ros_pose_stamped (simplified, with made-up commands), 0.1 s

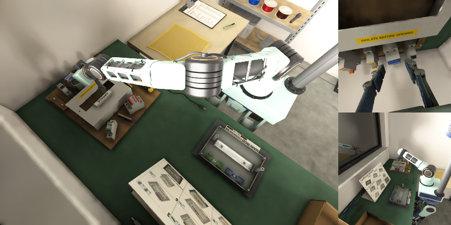R 497 -658 125, 18 -74 -65, 97 23 0, 56. Base. Camera 606 -60 755, -36 -23 -91, -63 77 6
pose: {position: {x: 0.4968, y: -0.6578, z: 0.1253}, orientation: {x: 0.562, y: 0.714, z: -0.258, w: 0.329}}
gripper: {position: 0.0558}
base: {forward: 0.0000, left: 0.0000, turn_left: 0.000}

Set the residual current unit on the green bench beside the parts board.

pose: {position: {x: 0.4956, y: -0.6584, z: 0.1113}, orientation: {x: 0.564, y: 0.712, z: -0.259, w: 0.329}}
base: {forward: -0.0002, left: 0.0000, turn_left: 0.000}
